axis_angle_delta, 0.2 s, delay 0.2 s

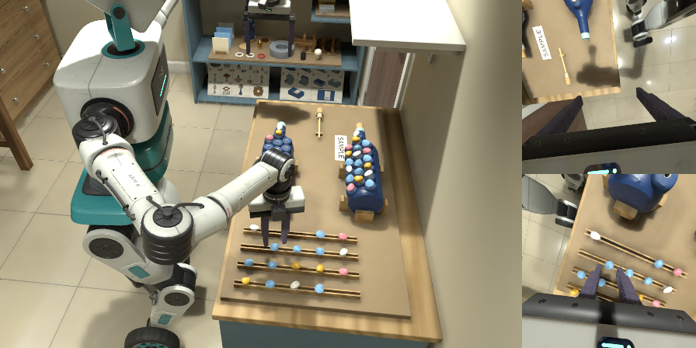R 430 -273 79, 0 0 -100, 99 13 0, 36. L 431 383 253, 0 0 -100, -99 12 0, 128. Base. Camera 385 -976 988, 1 72 -69, 100 -1 0

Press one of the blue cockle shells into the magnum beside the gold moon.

right position: 0.0 0.0 -0.5; rotation: -0.34 -0.71 -0.62 0.2
left position: 0.0 0.0 0.0
base: 0.0 0.0 0.0
